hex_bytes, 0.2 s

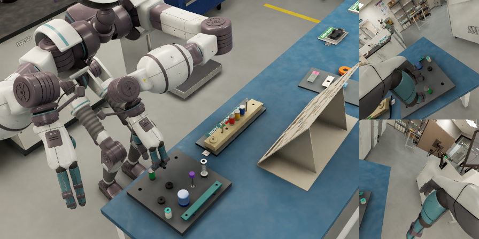R -330 820 671, 1 100 1, 30 1 -95, 119, tips 21 -14 152, 30 130 154, 6 130 155. L -164 1012 898, -1 100 1, -71 -2 70, 34, tips 21 -31 153, 34 -85 155, 9 -85 155. Base. Camera 1116, -5 68 73, 100 7 0

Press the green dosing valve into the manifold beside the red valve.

800800800800800800000800800800800800800800800800859804892800800800B72800800800800800800800800800800800800
